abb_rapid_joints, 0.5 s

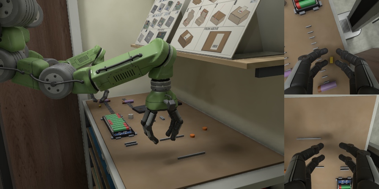R joints 21 -18 76 50 126 140 -75, 464 -345 948, -1 0 -100, -100 0 1, 39, tips 19 -28 146, 18 28 146, -18 27 147, -18 -28 147. L joints 31 -28 74 58 119 165 59, 371 309 916, -11 -32 -94, -94 34 0, 20, tips 18 18 147, 18 -18 147, -18 -18 147, -18 18 147. Torso joints 770. Base. Camera 184 -1042 1279, 29 92 -25, 95 -32 -5
T_ROB_R: MoveAbsJ [21.0,-17.8,76.2,49.9,126.2,139.7,-74.5], vmax, fine, tool0;
T_ROB_R: g_MoveTo 39.1;
T_ROB_R: Set_thumb [18.5,-27.6,146.4];
T_ROB_R: Set_index [18.4,27.5,146.3];
T_ROB_R: Set_middle [-18.4,27.4,146.6];
T_ROB_R: Set_ring [-18.4,-27.6,146.7];
T_ROB_L: MoveAbsJ [31.3,-28.3,74.1,57.6,119.1,164.9,58.8], vmax, fine, tool0;
T_ROB_L: g_MoveTo 20.0;
T_ROB_L: Set_thumb [18.3,18.4,147.0];
T_ROB_L: Set_index [18.4,-17.6,146.7];
T_ROB_L: Set_middle [-18.4,-17.6,146.8];
T_ROB_L: Set_ring [-18.4,17.7,146.7];
Set_torso [770.3];
Set_base [0.0,0.0,0.0];

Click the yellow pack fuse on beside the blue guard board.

T_ROB_R: MoveAbsJ [20.9,-18.9,78.5,47.1,128.5,136.2,-71.9], vmax, fine, tool0;
T_ROB_R: g_MoveTo 39.6;
T_ROB_R: Set_thumb [18.5,-27.8,146.4];
T_ROB_R: Set_index [18.4,27.8,146.3];
T_ROB_R: Set_middle [-18.4,27.8,146.6];
T_ROB_R: Set_ring [-18.4,-28.2,146.6];
T_ROB_L: MoveAbsJ [31.3,-31.5,81.9,49.1,129.4,153.1,68.8], vmax, fine, tool0;
T_ROB_L: g_MoveTo 20.3;
T_ROB_L: Set_middle [-18.4,-18.0,146.9];
T_ROB_L: Set_ring [-18.4,17.5,146.8];
Set_base [-0.2,0.0,0.0];
